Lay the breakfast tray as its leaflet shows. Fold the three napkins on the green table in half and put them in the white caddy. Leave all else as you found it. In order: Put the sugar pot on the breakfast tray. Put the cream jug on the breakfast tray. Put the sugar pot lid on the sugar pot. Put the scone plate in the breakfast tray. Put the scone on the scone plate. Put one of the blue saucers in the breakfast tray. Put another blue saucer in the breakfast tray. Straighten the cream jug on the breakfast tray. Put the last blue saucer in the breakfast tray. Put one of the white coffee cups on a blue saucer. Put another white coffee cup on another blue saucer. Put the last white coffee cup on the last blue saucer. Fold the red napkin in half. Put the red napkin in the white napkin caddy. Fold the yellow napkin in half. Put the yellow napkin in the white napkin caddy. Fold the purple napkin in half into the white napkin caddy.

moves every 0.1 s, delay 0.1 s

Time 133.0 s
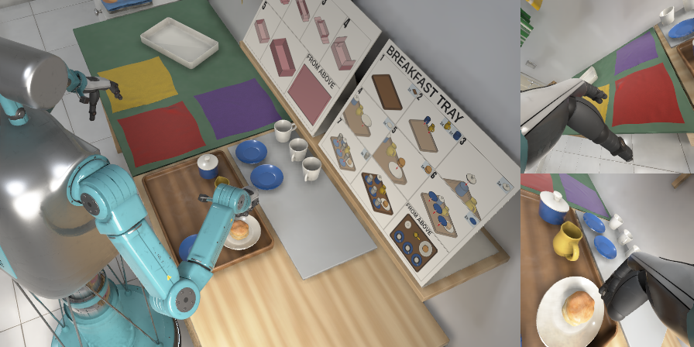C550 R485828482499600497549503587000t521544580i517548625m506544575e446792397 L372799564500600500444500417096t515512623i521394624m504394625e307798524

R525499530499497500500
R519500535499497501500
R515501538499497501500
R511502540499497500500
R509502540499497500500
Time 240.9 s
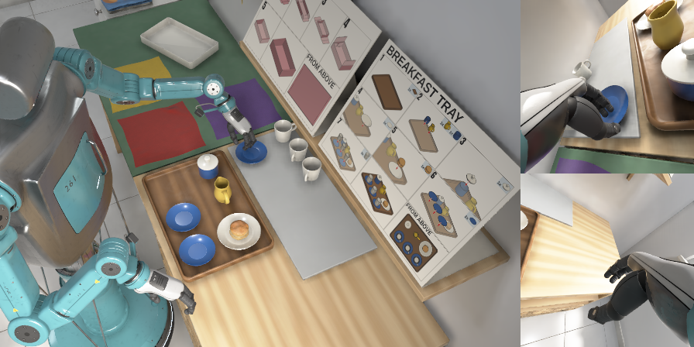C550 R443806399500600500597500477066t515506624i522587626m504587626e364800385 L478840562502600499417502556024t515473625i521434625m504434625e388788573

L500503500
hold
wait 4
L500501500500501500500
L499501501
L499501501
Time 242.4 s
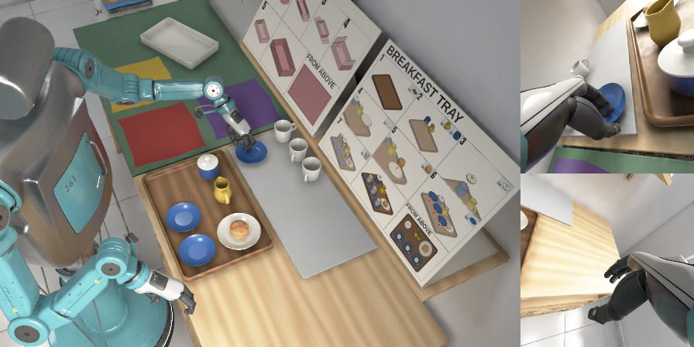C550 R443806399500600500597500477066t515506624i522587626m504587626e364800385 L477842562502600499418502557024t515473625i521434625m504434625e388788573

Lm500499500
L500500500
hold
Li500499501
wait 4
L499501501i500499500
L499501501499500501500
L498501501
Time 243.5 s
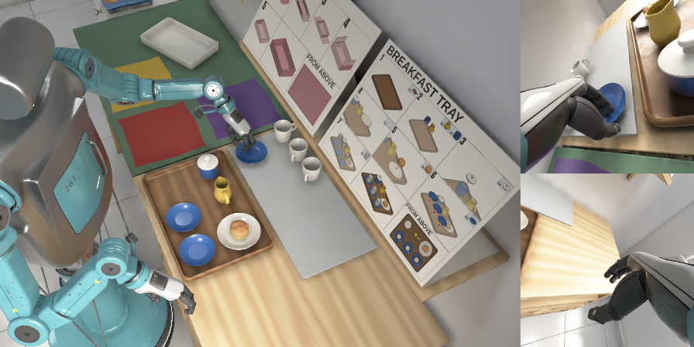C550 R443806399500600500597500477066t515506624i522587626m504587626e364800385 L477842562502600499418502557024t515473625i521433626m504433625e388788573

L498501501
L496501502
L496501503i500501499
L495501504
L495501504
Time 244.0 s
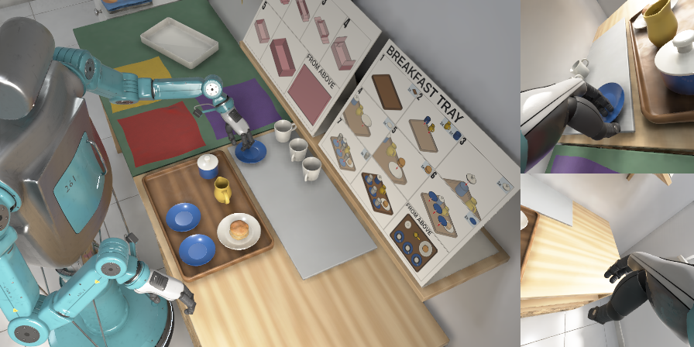C550 R443806399500600500597500477066t515506624i522587626m504587626e364800385 L476842563501600498418502557025t515473625i521433626m504433625e387788573

L495501504i500501500m500501500
L495501503
L496501503
L497501502
hold
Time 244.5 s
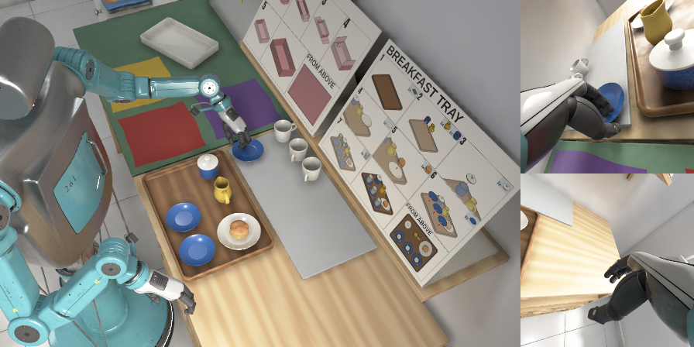C550 R443806399500600500597500477066t515506624i522587626m504587626e364800385 L474842565501600498418502557024t515473625i521434625m504434625e385788574

hold
hold
Li500500501
hold
L499501501
L497501502i500499500
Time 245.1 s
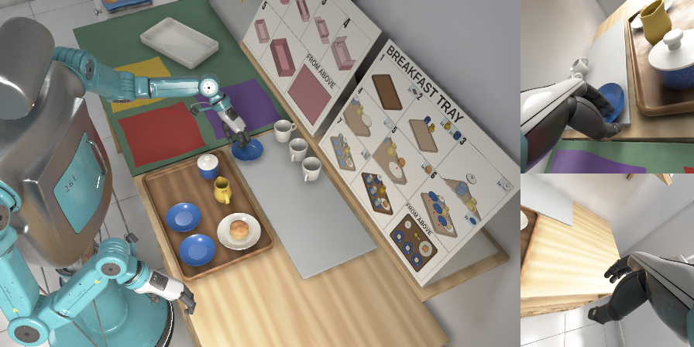C550 R443806399500600500597500477066t515506624i522587626m504587626e364800385 L473842565501600498418502557023t515473625i521434626m504434625e384788574

L496502503
L495502503501500500500
L495501504
L495501504
L495501504
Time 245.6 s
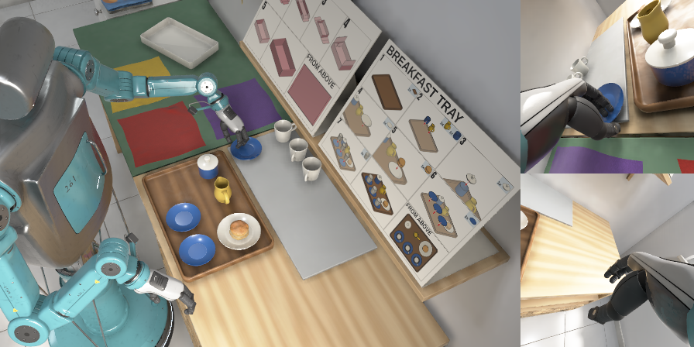C550 R443806399500600500597500477066t515506624i522587626m504587626e364800385 L471842566501600499418502557024t515473625i521433626m504434625e382788575

L495501503
L495501503
L496501503m499500500
L496501503i501501499
hold
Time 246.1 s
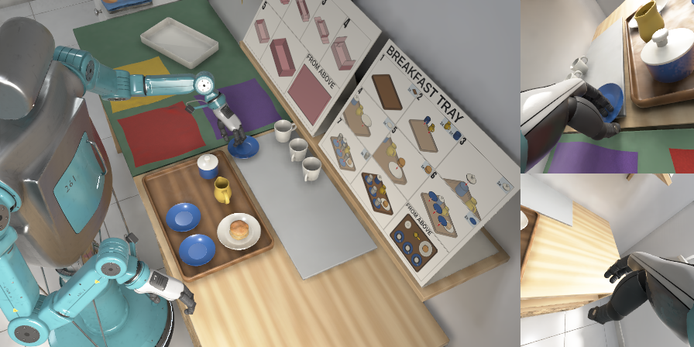C550 R443806399500600500597500477066t515506624i522587626m504587626e364800385 L469842568501600499418502557024t515473625i521433626m504434625e380787576

hold
L500501500i500501500m501499500
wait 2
L500500501500499499500
L500500501499499497500i499500501
L499500501497500495500
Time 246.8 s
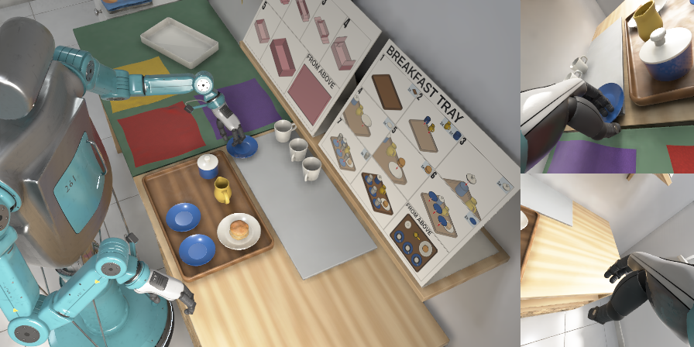C550 R443806399500600500597500477066t515506624i522587626m504587626e364800385 L469842568501600499418502557024t515473625i522434625m504433625e379787576

L499499502495500493500m500501500
L499499503494500492500
L499499503494500491500
L499500501494500491500
L499500501494500491500
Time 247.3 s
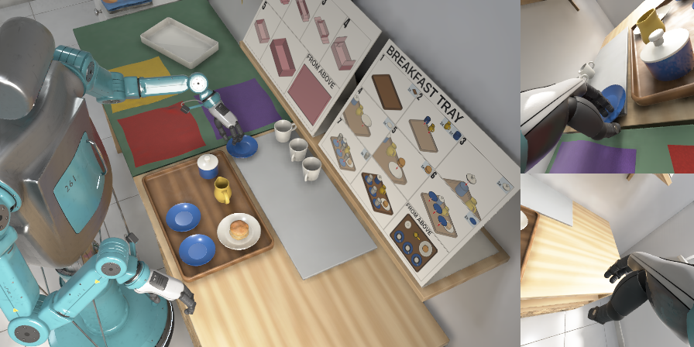C550 R443806399500600500597500477066t515506624i522587626m504587626e364800385 L469841569514599491419517556024t515473625i521434626m504434625e375789574

L499501501494500491500
L499501501494500491500
L498501501494500491500
L499501501494500491500
L499502501494500491500
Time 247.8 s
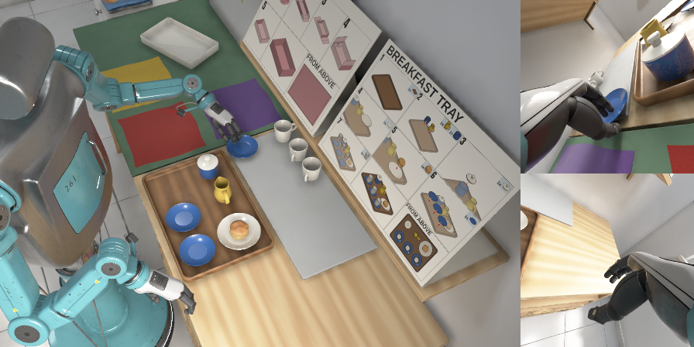C550 R443806399500600500597500477066t515506624i522587626m504587626e364800385 L468841569530593480423536553024t515473625i521434626m504434625e372792570

L499501500494500491500
L499502500494500492500
L499502501495500493500
L499501501496500495500
L500500500497500496500
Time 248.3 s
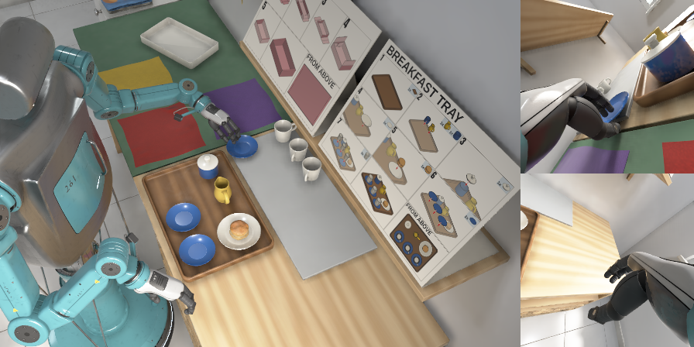C550 R443806399500600500597500477066t515506624i522587626m504587626e364800385 L468842569543585471430552548024t515473625i521434626m504434625e373795565

hold
L500501500
hold
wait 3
L501500499
L502501499
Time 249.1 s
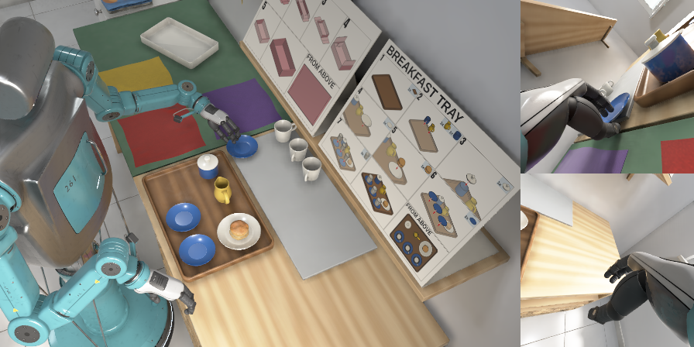C550 R443806399500600500597500477066t515506624i522587626m504587626e364800385 L468842569546583469432556547024t515473625i521434626m504434625e374796564

L503501498
L503501497
L503500497
L504500498
L504500498
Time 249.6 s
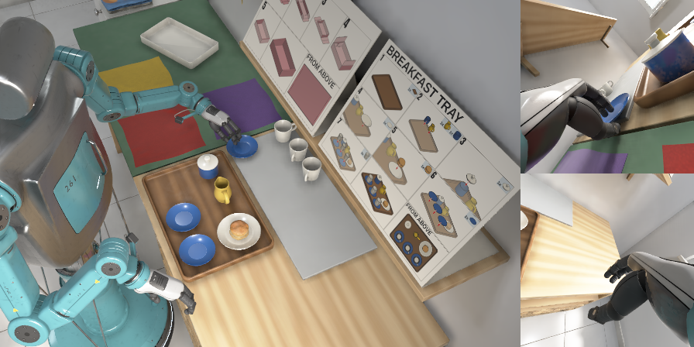C550 R443806399500600500597500477066t515506624i522587626m504587626e364800385 L470842568546583469432556547024t515473625i521434626m504434625e375796563

L504500498
L503500497
L503500498
L502500498
L502500499
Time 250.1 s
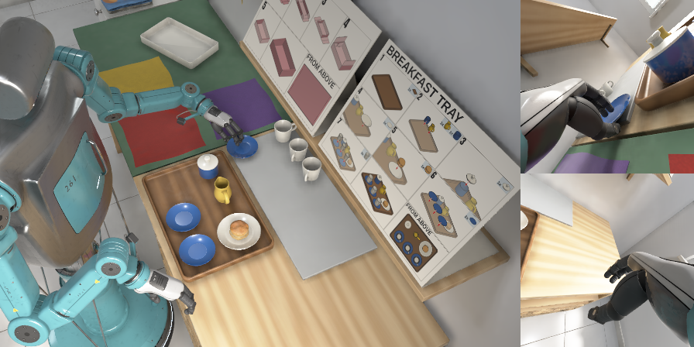C550 R443806399500600500597500477066t515506624i522587626m504587626e364800385 L472842567546583469432556547024t515473625i521434626m504434625e376796563

hold
hold
hold
L500499500t500494499i500507499m500504500
L499498500499500499500t500494499
L499496501t500495500i500506500m500505500
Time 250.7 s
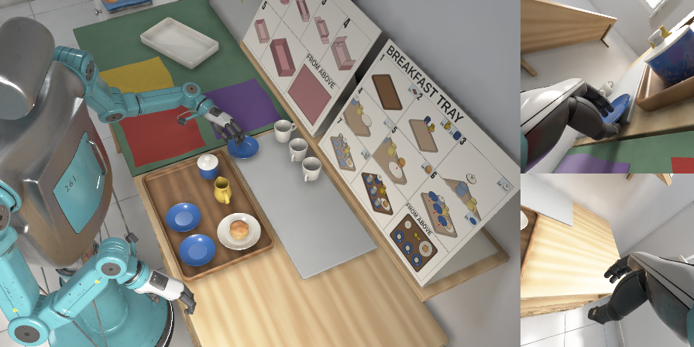C550 R443806399500600500597500477066t515506624i522587626m504587626e364800385 L472842567546583469432556547022t515472624i521435626m504435625e376796563

L499495501499500498500t500497500i500505500m500505500
L499494501499501498500t500497500i500505500m500505500
L499495500498501498500t500496500i500506500m500505500
L499495501498500498500t500496500i500505500m500505500
L499495501t500496500i500505500m500505500
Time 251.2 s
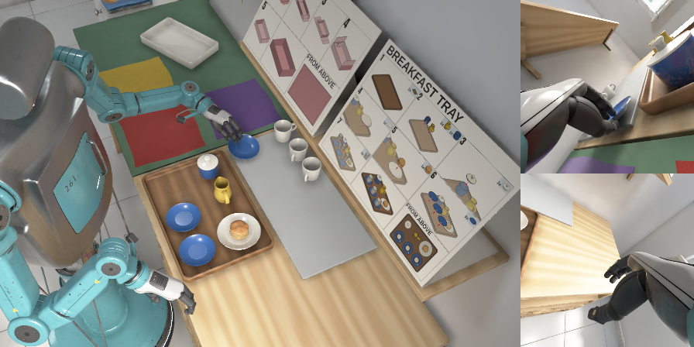C550 R443806399500600500597500477066t515506624i522587626m504587626e364800385 L472840567549581467434559546007t515466624i521445626m504443625e376796563

L499496500499500499500t500501500i500502500m500505500
L499497500499500499500t500496499i500504499m500500499
L500498500t501488496i499508496m500501498
Lt502480492i499509495m500503497
Lt502479492i499510495m500505498
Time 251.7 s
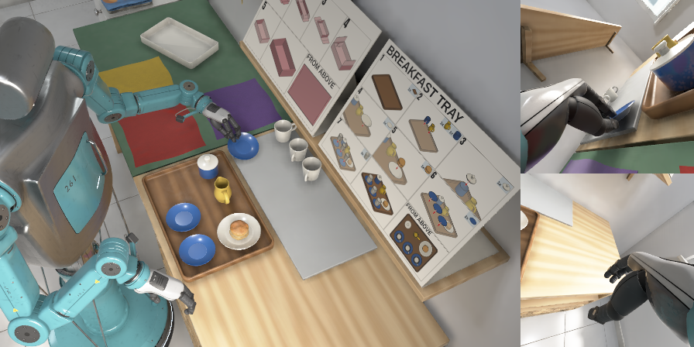C550 R443806399500600500597500477066t515506624i522587626m504587626e364800385 L471838567550579465435561545001t515465625i521450625m504447624e375796563

Lt503479493i499511495m500506498
Lt502481493i500513494
hold
Li499514494
hold
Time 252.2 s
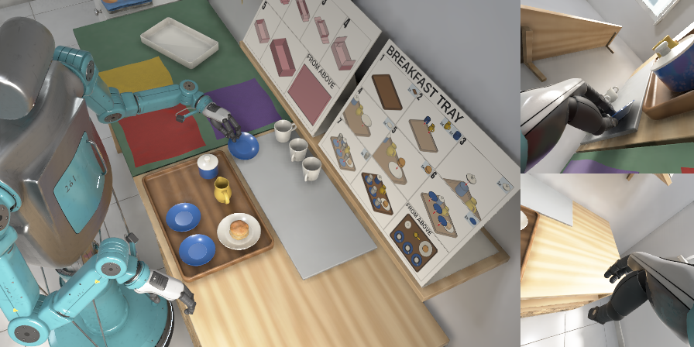C550 R443806399500600500597500477066t515506624i522587626m504587626e364800385 L472838567550579465435561545000t516462624i523449625m504447625e375796563

hold
L499500500
L500499500500500499500
L500497501
L500495501499500499500
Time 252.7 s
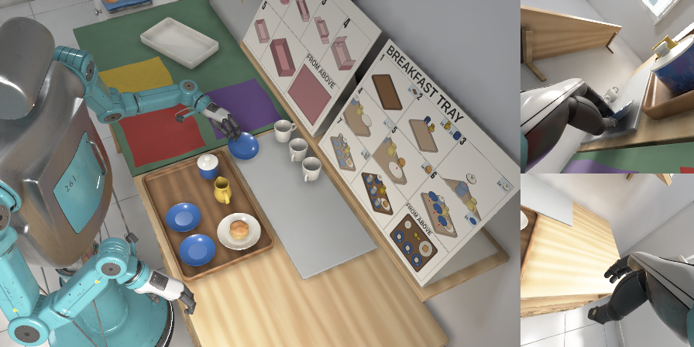C550 R443806399500600500597500477066t515506624i522587626m504587626e364800385 L471838567551579465435562545000t514462624i519449625m504447625e375796563

L499493501499500499500
L498492501499500498500
L497491502499500497500
L496490502498500497500
L496489503498500497500
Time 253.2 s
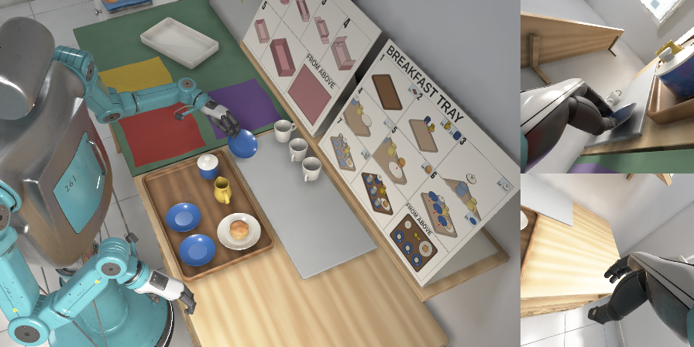C550 R443806399500600500597500477066t515506624i522587626m504587626e364800385 L471834567553577464437564544000t515462624i519449625m504447625e374796563

L496490503498500497500
L497492502498500498500
L498495501
L499497500499500499500t502483494m501507496
L500499500
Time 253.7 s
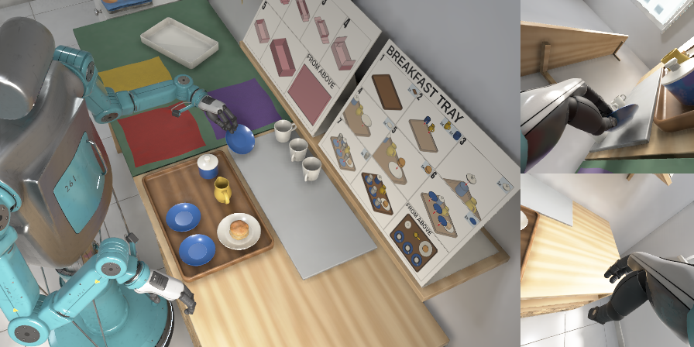C550 R443806399500600500597500477066t515506624i522587626m504587626e364800385 L469830569556573461439568542000t515461624i519448626m504447625e372796563

hold
hold
hold
L498499501
L496498503
L492498505
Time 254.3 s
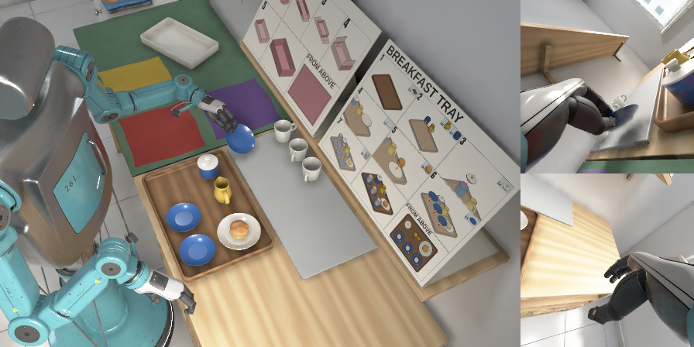C550 R443806399500600500597500477066t515506624i522587626m504587626e364800385 L469829569556573461440568541000t515461624i519448626m505447625e372796563

L489497507
L485495509500500499500
L482494510
L479495509
L477495507
